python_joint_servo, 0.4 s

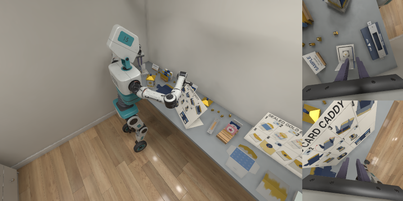R joints 123 71 -115 109 -78 93 106, 407 -372 1026, 0 0 -100, -94 -34 0, 29. L joints 107 72 -110 84 96 -87 -90, 459 492 961, 0 0 -100, -98 18 0, 29. Torso joints 382. Base. Camera -277 -972 1909, 36 59 -72, 84 -55 -3
right.servo_j([2.155, 1.243, -2.007, 1.897, -1.364, 1.631, 1.844])
right.gripper.move(0.029)
left.servo_j([1.868, 1.260, -1.914, 1.469, 1.669, -1.518, -1.565])
left.gripper.move(0.029)
torso.move(0.382)
base.move(0.000, 0.000, 0.000)

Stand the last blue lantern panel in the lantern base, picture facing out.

left.servo_j([1.923, 1.252, -1.870, 1.454, 1.677, -1.619, -1.293])
